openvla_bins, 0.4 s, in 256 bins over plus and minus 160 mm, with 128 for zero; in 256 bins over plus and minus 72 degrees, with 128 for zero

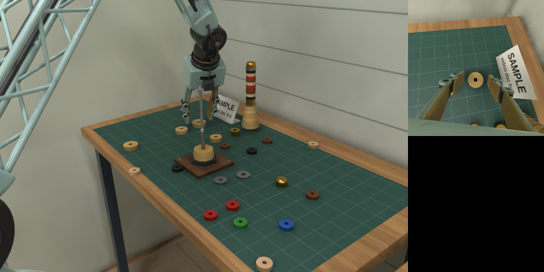R -19 -76 1359, -9 66 75, 95 -17 27, 75. Camera 1343, -4 -91 -42

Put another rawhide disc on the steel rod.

129 135 131 128 128 128 108
